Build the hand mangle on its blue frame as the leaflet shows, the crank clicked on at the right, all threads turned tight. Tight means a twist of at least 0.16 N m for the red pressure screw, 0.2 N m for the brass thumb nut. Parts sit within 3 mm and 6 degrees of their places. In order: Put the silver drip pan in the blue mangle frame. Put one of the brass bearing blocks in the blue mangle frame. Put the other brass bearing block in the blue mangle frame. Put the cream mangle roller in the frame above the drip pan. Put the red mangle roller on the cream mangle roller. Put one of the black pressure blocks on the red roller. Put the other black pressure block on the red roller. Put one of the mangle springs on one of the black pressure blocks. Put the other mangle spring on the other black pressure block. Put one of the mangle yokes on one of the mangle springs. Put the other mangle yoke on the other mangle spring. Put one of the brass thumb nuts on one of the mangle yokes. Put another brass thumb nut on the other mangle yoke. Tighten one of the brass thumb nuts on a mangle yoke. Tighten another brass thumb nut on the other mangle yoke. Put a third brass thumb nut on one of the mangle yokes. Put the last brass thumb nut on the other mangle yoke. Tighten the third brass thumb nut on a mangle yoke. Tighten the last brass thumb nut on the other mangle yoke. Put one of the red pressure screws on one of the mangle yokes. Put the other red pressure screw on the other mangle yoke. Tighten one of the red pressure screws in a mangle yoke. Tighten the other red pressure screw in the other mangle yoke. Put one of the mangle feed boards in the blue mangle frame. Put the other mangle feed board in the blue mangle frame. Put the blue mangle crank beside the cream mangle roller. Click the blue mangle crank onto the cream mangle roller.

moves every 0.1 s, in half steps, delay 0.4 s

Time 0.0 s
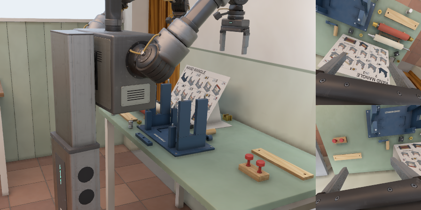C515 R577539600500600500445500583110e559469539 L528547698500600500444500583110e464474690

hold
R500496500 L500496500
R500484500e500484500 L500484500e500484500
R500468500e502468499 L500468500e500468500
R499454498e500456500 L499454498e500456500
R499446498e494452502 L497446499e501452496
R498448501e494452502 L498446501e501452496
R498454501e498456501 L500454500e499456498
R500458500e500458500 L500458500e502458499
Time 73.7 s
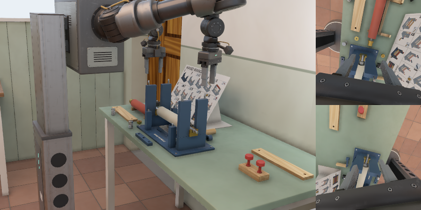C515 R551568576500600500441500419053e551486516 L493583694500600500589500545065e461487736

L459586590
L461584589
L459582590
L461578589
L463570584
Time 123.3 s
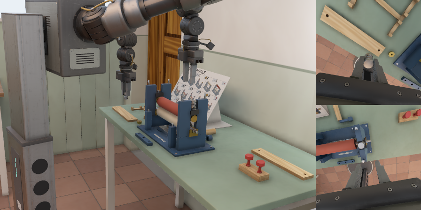C515 R533568584500600500550500413034e540480527 L466604694501600500570499428023e424506728

L579420441499520498500
L580436439500520500500
L582454438500520500500
L572486444500518500500
L558512455499514498500
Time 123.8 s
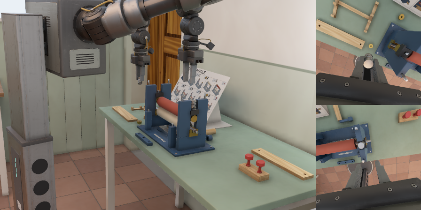C515 R533568584500600500550500413034e540480526 L486581679500600500557500418023e440490712

L535526473499508498500
L518524490499504498500
L506516498
hold
hold
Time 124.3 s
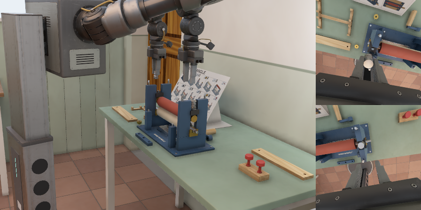C515 R533568584500600500550500413034e540480526 L502578666500600500545500411023e452489695

hold
hold
L499514503
L497530503
L498544501
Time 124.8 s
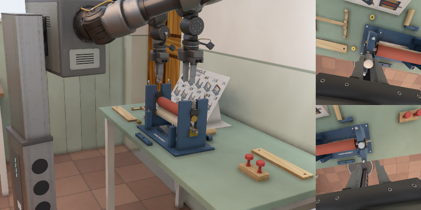C515 R533568584500600500550500413034e540480526 L504580665501600500544500410023e453491695

L500546500e508524497
L500536500
L500524500
L498518501
L498514501
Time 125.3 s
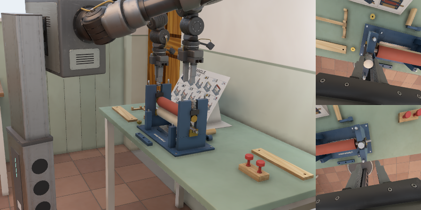C515 R533568584500600500550500413034e540480526 L503588665500600500544500410023e454495695

L500508500
hold
hold
hold
hold
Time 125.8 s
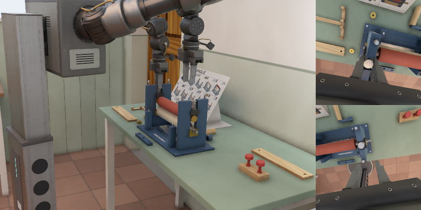C515 R533568584500600500550500413034e540480526 L503593666501600500544500410023e455498695

L498502501500500500512
L498500501
hold
L500500500
hold
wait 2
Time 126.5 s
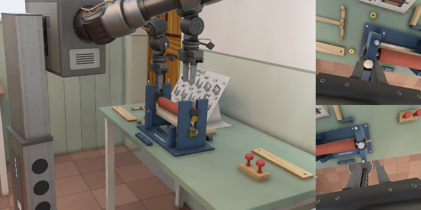C515 R533568584500600500550500413034e540480526 L503593665501600500544500410023e455498695

hold
hold
hold
L500498500
hold
hold
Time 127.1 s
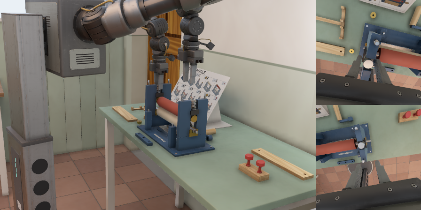C515 R533568584500600500550500413034e540480526 L503593665501600500544500410035e455498695

hold
R488500508500490500500 L498482501
R473506520500476500505 L492462503
R451522536500454500500 L479432513500498500500
R435542550500438500500 L461412528500494500500
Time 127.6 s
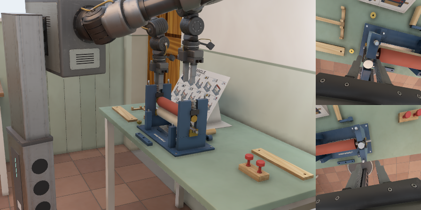C515 R533568584500600500550500413034e540480526 L504593665501600500544500410035e455498695

R426562557500430500500e515520605 L438410547500492500500
R425576558500428500500 L419422559501492502500e423422560
R426586555500430500500 L403446569499490503500e411434566
R429588552500434500500 L396470572499490503500e403462575
R432590549500434500500 L390488574499490503500e398484579
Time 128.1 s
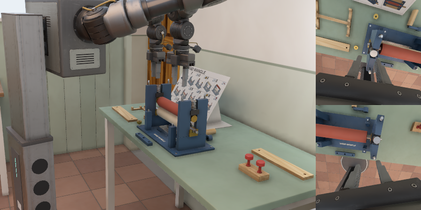C515 R518579595500600500585500448039e543482543 L494573672501600500548500412035e447486702

R433592550502434499500 L389496576501488502500
R433594550503436501500 L387500579501488502500
R438596547503440501500 L389502576498490501500
R446602540500448500500 L389502576498490501500
R458606531500460500500e466594560 L392500573501488502500e378508544
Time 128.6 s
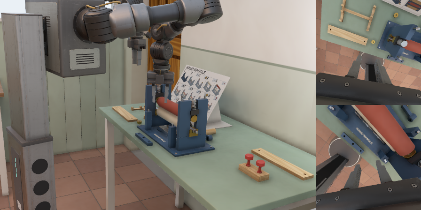C515 R499603609500600500600500508039e542500576 L466567691501600501556500417035e421476722

R475604519502474499500 L399500568501488502500e384506531
R490594508502488499500 L412500558501492502500
R498568501502496499500 L440500540501494502500
R502538499 L465500522
R504516499 L487500511
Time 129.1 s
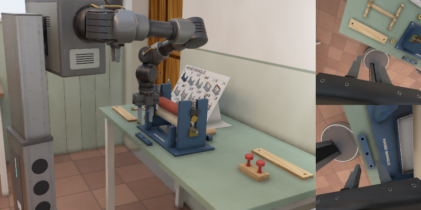C515 R488630618500600499590501544039e534525593 L438568711501600500564499423035e389479735

hold
hold
hold
R501506502
R501514502
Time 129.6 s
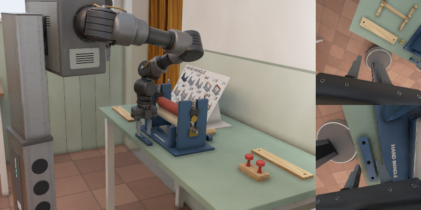C515 R488637618500600500590500545039e533533593 L432568715500600500565500424035e378481737

R500522500
R500526500
R500524500
R500514500500500500471
R499506498
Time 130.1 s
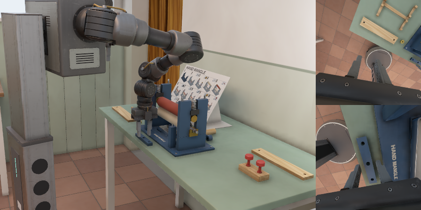C515 R488641618500600500590500544039e532535593 L432568715500600500565500424035e378481737

R499504498
hold
hold
hold
hold
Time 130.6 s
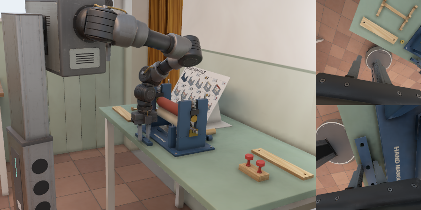C515 R488643618500600500590500544023e532538592 L432568715500600500565500424035e378481737

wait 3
R500486500
R500464500
R502428499
R505396496500504500500e516416503
R520378489500518500500e523394488 L497498499
R537376483500532500500e526390466
R555382475500548500500e534392438
R569392466498560501500
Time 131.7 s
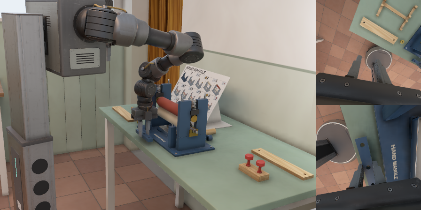C515 R489630618500600500590500543023e534528593 L432568715500600500565500424035e378481737

R578396463498568501500
R582398461500570500500
R580400462500570500500
R583402459500574500500e504428389
R588412459500578500500e497438393
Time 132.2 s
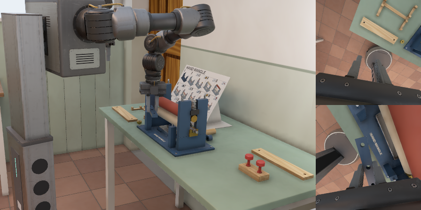C515 R503600611500600500600500500023e542501575 L432568715500600500565500424035e378481737

R593426458500582500500e493456399
R591454458500578500500e495482417
R584482461500570500500e499504435
R560502471498552501500e502510461
R535508484497530499500
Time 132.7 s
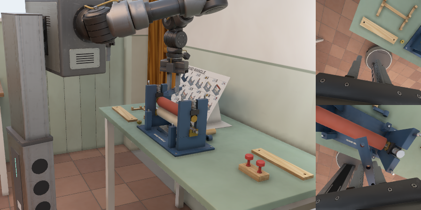C515 R526577600500600500577500436023e544484546 L431568715500600500565500424035e378481737

R513504495499512498500
hold
hold
R497500499500500500500
R499502498
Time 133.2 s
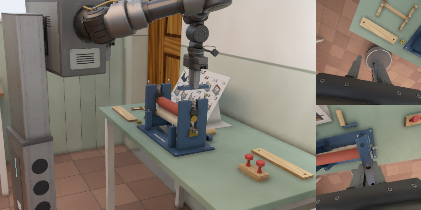C515 R540576594500600500545500411023e544486537 L432568715500600500565500424035e378481737

R499512498
R500524500
R500526500
R500522500
R499518498
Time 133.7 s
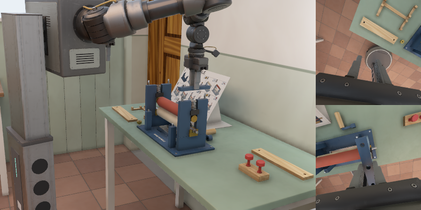C515 R540577593500600500545500411023e544487537 L432568715500600500565500424035e378481737

R499514498
hold
R500502500
R500500500
hold
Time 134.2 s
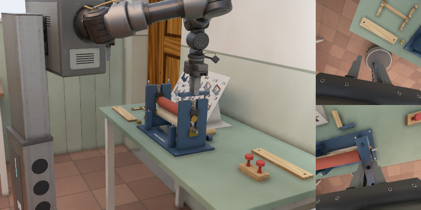C515 R540583593500600500545500411023e545491537 L432568715500600500565500424035e378481737

hold
R500504500 L500500500
R500510500
R500516500
R500520500
R500514500
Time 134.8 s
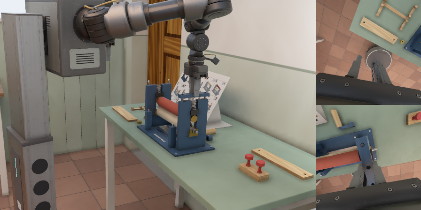C515 R540584593499600500545500411023e545491538 L432568715500600500565500424035e378481737

R499508498
R499506498
hold
hold
R499506498499502503512
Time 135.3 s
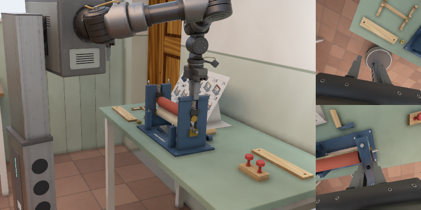C515 R540587593501600500545500411024e546493538 L431568715500600500565500424035e378481737

R499504498
hold
hold
hold
hold
hold
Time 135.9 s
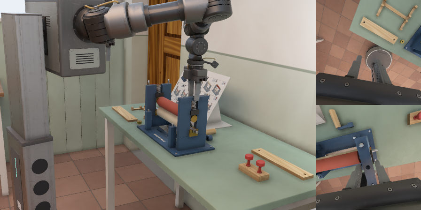C515 R540588593500600500544500410035e546493538 L432568715500600500565500424035e378481737

R500498500
hold
hold
hold
R503486503500498500500
R510470505500494500532
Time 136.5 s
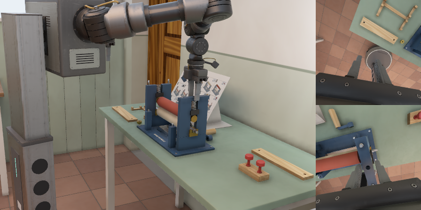C515 R540588593500600500544500410035e546493538 L432568715500600500565500424035e378481737

R530448513500484500500
R552436522500474500500e489456512
R577438533500462500500e489456529
R591452539500454500500
R591472539499452498500
R582490535499458498500
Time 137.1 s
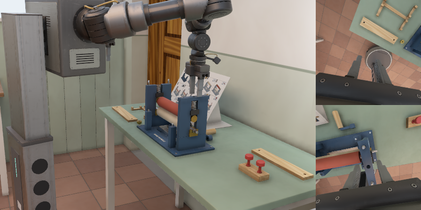C515 R546578596500600500554500416064e544487539 L432568715500600500565500424035e378481737

R559498524499470498500
R534500514501482497500
hold
R502500499500498500500
R500500500500500500500
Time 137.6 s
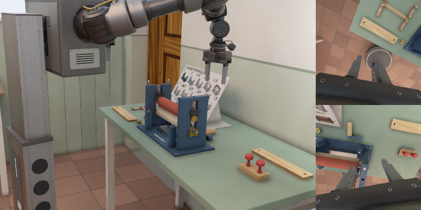C515 R567571605499600499581500441067e543483551 L432568715500600500565500424035e378481737

hold
hold
B504500506
R499500498 B510500516
B517500529
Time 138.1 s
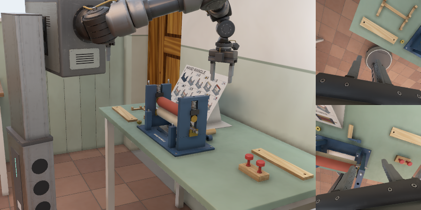C515 R569571606500600500583500444067e543483553 L432568715500600500565500424035e378481737

R503502508 L500504506 B524501540
B531501551
B537502559
R499500504 L499500504500498500500 B541502567
R499500504 L499500503 B544503572
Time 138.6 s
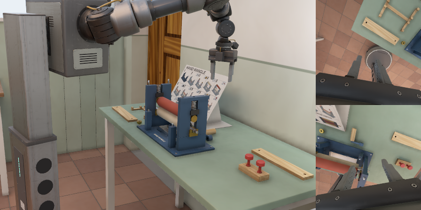C515 R571571618500600500586500449067e550483567 L428567719500600500569500428035e371481739

B547503577
R497500503 B548504578
B548504578
B548504578
L497500499 B546503572
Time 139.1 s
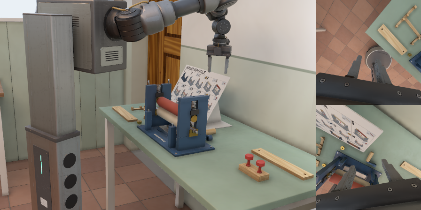C515 R573571681500600500596500473067e566483622 L407567739500600500587500450035e349481743

B543503568
B538503561
B533502554
R500496494 B528502543
L501498497 B521501532
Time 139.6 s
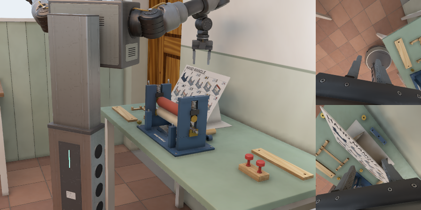C515 R559571738500600500600500499067e566483685 L384568753500600500597500474035e325481740

B514501522
R504498494 B506501510
L504498494500502500500
R504498492 L502498495
hold
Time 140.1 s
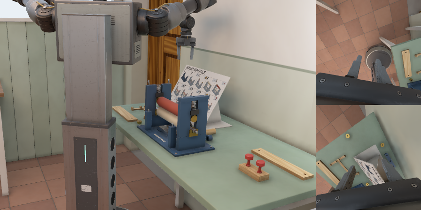C515 R542571773500600500599500516067e560483717 L367568758500600500600500490035e313481737

hold
hold
hold
hold
hold
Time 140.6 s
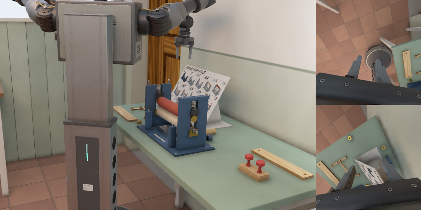C515 R541571774500600500599500517067e560483718 L367568758500600500600500490035e312481737

R506514506500494500500 B500500500
R515534518500488500500
R524564534500480500500
R534590543500472500500
R538612542500470500500e483590537
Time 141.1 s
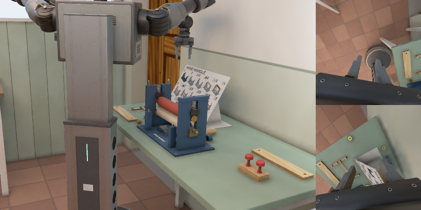C515 R542572774500600500598500518067e559484718 L366568758500600500600500491035e312481736

R534622533502474499500e486606532
R529618517502482499500
R525606506502490499500
R522590490502494499500
R523574475
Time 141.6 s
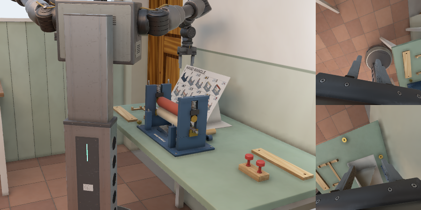C515 R548593783500600499593501538067e555502727 L366568758500600500600500491035e312481737

R529554454
R534534440
R536516431
R536506426
R534500427
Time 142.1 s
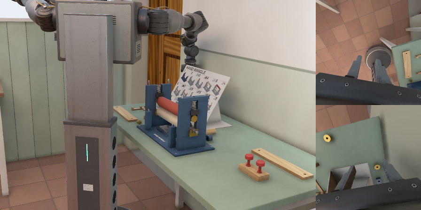C515 R555617781500600499589500545067e557517726 L366568758500600500600500491035e312481737

R536500426
R537500428e554504429
R536500426500498500500e552506429
R538504426500496500500e545500434
R537510428500496500500
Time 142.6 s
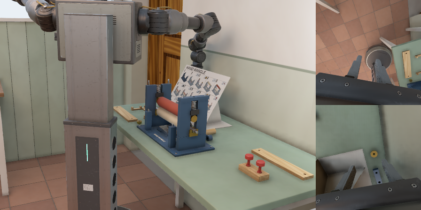C515 R565620763500600500589500545067e573515711 L366568758500600500600500491035e312481737

R534524433500494500500
R532538438499494498500
R525554456499494498500e514538466
R519564468500494500500e505544484
R511556483500496500500
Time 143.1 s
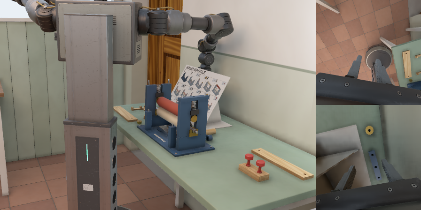C515 R575623742500600501588499548067e585516693 L366568758500600500600500491035e312481736

R504538494
R499518498
hold
R500500500
hold
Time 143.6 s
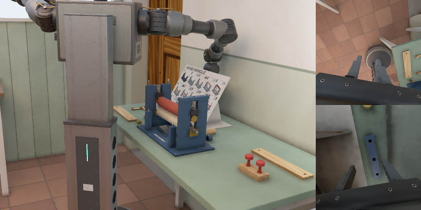C515 R579636735501600500586499551067e586525690 L367568758500600500600500491035e312481736

hold
R500506500
R500512500499500503500
R500520500
R501526502
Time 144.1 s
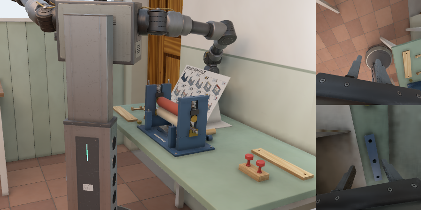C515 R579637735501600500586499551067e586525690 L366568758500600500600500491035e312481736

R500522500
R500514500500500500460
R500506500502500499460
R500502500502500499460
R499500498500500500460
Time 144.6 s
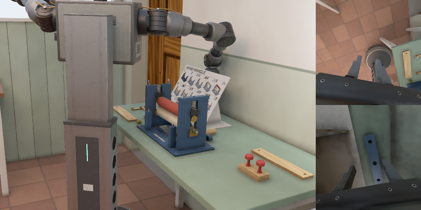C515 R580642735500600500586500551067e584528692 L366568758500600500600500491035e312481736

R499500498500500500463
hold
R500500500
hold
hold
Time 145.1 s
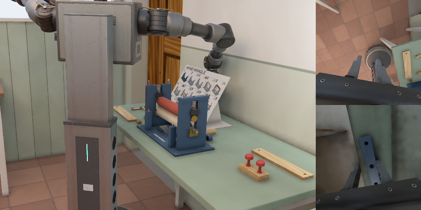C515 R580643735500600500586500551023e584529692 L366568758500600500600500491035e312481736

hold
R500502500
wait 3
R500486500
R500466500
R497440503
R494424506501502497500
R489420517499504498500
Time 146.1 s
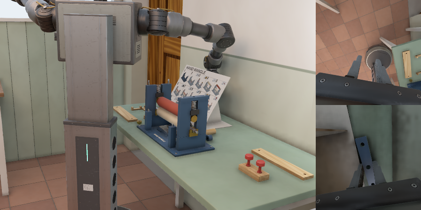C515 R580643735500600500586500551023e584528691 L366568758500600500600500491035e312481736

R482428527498504501500
R475446544499506503500
R469466559500506500500
R464482567500506500500
R461490571500504500500e462496568
